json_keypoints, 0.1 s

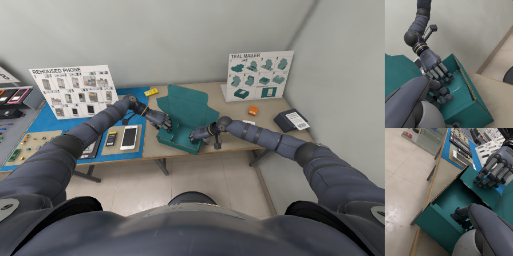R 446 -33 840, -1 -1 -100, 18 98 -1, 57, tips 15 10 124, 21 83 125, 4 83 125, -13 83 122, -28 86 109. L 499 168 888, -6 -24 -97, 28 93 -25, 42, tips 15 -19 124, 21 -76 125, 4 -77 125, -12 -74 122, -28 -76 109. Base. Head 1 57. Camera 116 1 1508, 54 1 -84, 2 -100 0
{"right": {"points": [447.1, -31.7, 959.7, 438.8, -70.8, 840.1, 452.6, 5.5, 839.3], "thumb": [15.1, 10.4, 124.0], "index": [21.1, 82.8, 125.2], "middle": [3.8, 83.1, 125.2], "ring": [-12.6, 83.5, 121.7], "little": [-28.0, 85.9, 109.0]}, "left": {"points": [506.4, 197.7, 1004.3, 507.5, 197.4, 880.4, 490.0, 139.6, 896.1], "thumb": [14.8, -19.1, 124.2], "index": [21.0, -75.6, 125.3], "middle": [4.0, -77.4, 124.9], "ring": [-12.2, -73.8, 121.6], "little": [-27.6, -75.8, 109.4]}, "base": [0.0, 0.0, 0.000], "head": [0.019, 1.000]}

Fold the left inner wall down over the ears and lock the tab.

{"right": {"points": [448.5, -31.9, 944.5, 437.0, -77.8, 826.8, 451.6, 2.8, 822.5], "thumb": [14.6, 10.6, 123.8], "index": [21.2, 82.8, 124.6], "middle": [2.9, 92.3, 128.2], "ring": [-12.6, 83.7, 121.7]}, "left": {"points": [505.8, 188.8, 997.0, 507.5, 190.2, 875.0, 495.0, 147.5, 882.6], "thumb": [15.8, -25.1, 123.2], "index": [21.0, -72.7, 125.3], "middle": [4.0, -74.4, 124.9], "ring": [-12.2, -70.8, 121.6], "little": [-27.6, -72.8, 109.4]}, "base": [0.0, 0.0, -0.001], "head": [0.016, 0.998]}
